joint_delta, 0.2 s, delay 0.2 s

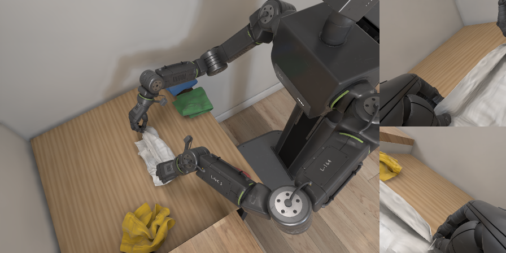R joints 33 22 -16 87 40 -69 4, 623 -184 916, 5 24 -97, 96 25 11, 0, tips 12 41 101, 18 46 105, 2 48 105, -11 42 102, -23 43 92. L joints 83 27 -104 91 43 -45 81, 595 16 916, 4 -22 -98, -98 17 -7, 0, tips 12 -38 102, 18 -49 106, 4 -47 104, -11 -43 102, -23 -45 92. Torso joints 752. Base. Camera 567 368 1802, -11 -48 -87, -92 38 -9

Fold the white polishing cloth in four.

R593433463263445560495500t506526482i499480490m501490495r500500500l500500500 L459391492231736558271500t503487494i500512496m500503499r500499500l500500500 B500500500
